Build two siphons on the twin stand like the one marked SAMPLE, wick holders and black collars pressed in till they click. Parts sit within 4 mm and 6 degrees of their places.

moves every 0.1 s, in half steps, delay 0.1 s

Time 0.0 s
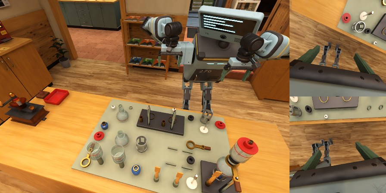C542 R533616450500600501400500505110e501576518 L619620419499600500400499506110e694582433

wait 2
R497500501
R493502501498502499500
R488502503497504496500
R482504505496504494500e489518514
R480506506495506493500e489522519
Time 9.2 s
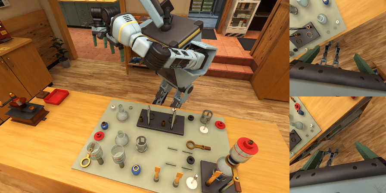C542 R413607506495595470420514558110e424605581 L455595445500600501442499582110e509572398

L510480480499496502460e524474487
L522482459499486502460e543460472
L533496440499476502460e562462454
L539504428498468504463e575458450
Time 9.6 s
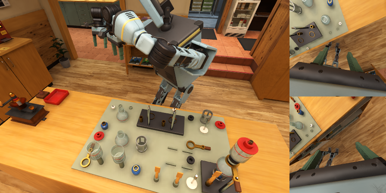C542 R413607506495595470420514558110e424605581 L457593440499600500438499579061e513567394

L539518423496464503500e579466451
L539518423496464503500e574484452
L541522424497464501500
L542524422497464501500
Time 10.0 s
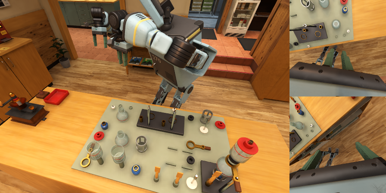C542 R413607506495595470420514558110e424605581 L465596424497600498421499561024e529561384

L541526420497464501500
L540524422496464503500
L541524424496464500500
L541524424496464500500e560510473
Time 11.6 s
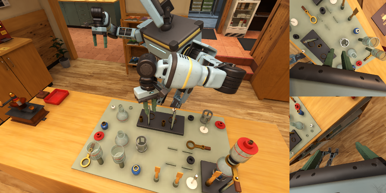C542 R413607506494595470420514558110e424605581 L501618355506599487411500455024e573577363

L541524424495464497500
L541524424495464497500
L543524425497464496500
L543524425497464496500
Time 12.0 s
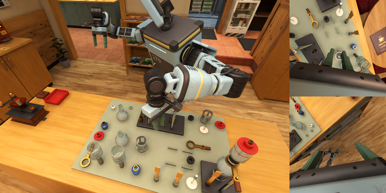C542 R413607506495595470420514558110e424605581 L510623338512598487426500433024e578581362

L543524425495464496500
L543526425497464496500e499506497
L542526427497464496500e495502497
L542528427497464496500
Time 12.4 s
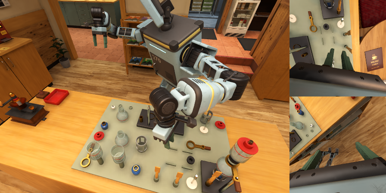C542 R413607506494595470420514558110e424605581 L518628324517598489444500417024e579584362

L539532428497466496500
L535536437497470496500
L528538451497478496500
L517536468499486497500
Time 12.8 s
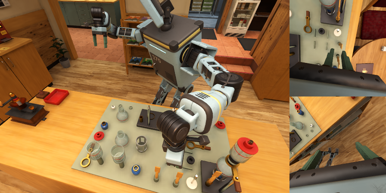C542 R413607506494595470420514558110e424605581 L527636308523597493469501405024e575586361

L508532484
L503522493
L501508498498500499500
L500500500
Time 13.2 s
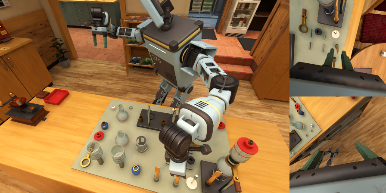C542 R413607506494595470420514558110e424605581 L529641304524597494473501404024e572589361

hold
hold
L501508498
L501516498497502501500
L501526498496504500500
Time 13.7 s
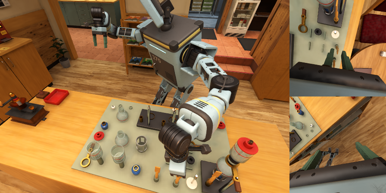C542 R413607506494595470420514558110e424605581 L529642304524597494473500404024e572589361

L501534498
L498538499500500500500
L498538499
L500528500
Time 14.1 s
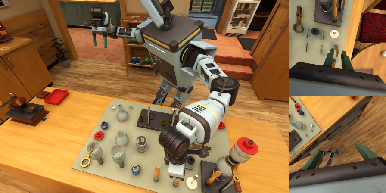C542 R413607506494595470420514558110e424605581 L529649304524597492471499404024e573592360

L500516500
L500506500
hold
L500500500500500500476
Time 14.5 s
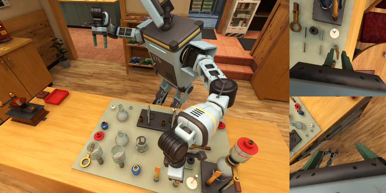C542 R413607506494595470420514558110e424605581 L529653304524597492472499404024e573593360

hold
hold
hold
L500498500
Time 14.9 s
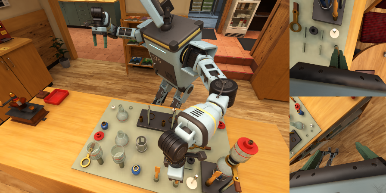C542 R413607506494595470420514558110e424605581 L529653304524597492472499404003e573593360

L500486500
L500468500
L500448500
L501436503
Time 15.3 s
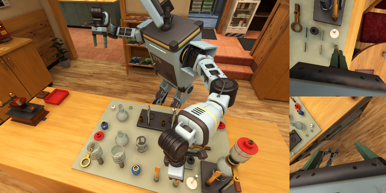C542 R413607506494595470420514558110e424605581 L529650304524597492472499404003e573592360

L496434527
L494442559e536474504
L492456585e547476505
L492470599503498499500e546490507
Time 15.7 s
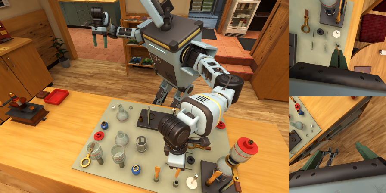C542 R413607506495595470420514558110e424605581 L528636310524597491471498404003e577587361

L490480604
L491488602
L488488603500498500500
L487488605
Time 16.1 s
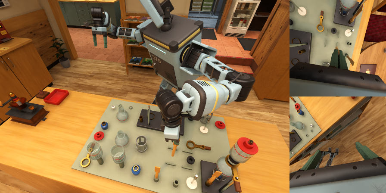C542 R413607506494595470420514558110e424605581 L527632328524597491472499404003e586586362

L489488606503496499500
L490488604e501490503
L489490606e499486502
L489492606502498501500e488486501
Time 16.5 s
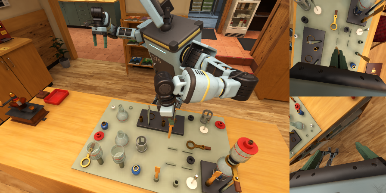C542 R413607506494595470420514558110e424605581 L525628353524597492474499404003e588585363

L487496605e483490498
L488504599e479488499
L492518581
L495532557
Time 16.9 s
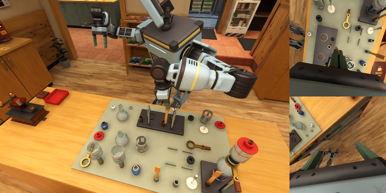C542 R413607506494595470420514558110e424605581 L523627375524597492474498403003e585582363

L496536531
L498534513
L499522502500498500500
L500510500
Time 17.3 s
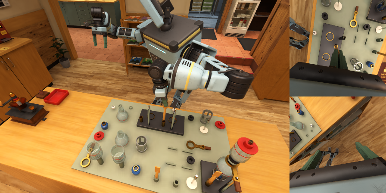C542 R413607506494595470420514558110e424605581 L522634383524597493475499403003e583583362

hold
hold
L502508501502502501500
L502514501
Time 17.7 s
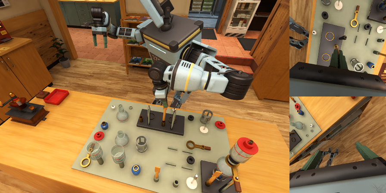C542 R413607506494595470420514558110e424605581 L522635383524597493475499403003e582584362

L503518499
L500518500
L500526500
L500534500
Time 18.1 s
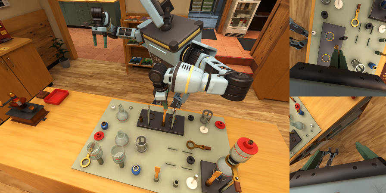C542 R413607506494595470420514558110e424605581 L523639383524597494475500403003e583585362

L500540500
L500538500
L500524500
L500512500
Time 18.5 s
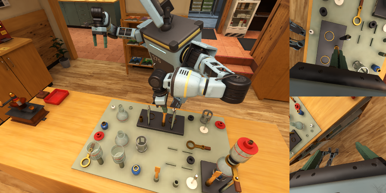C542 R413607506494595470420514558110e424605581 L522646383524597494475500403003e583588361

hold
hold
hold
L500502500500500500515
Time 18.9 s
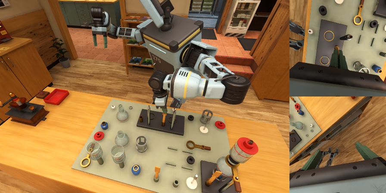C542 R413607506494595470420514558110e424605581 L522648383524597493475500403003e583589361

hold
hold
hold
L500490500
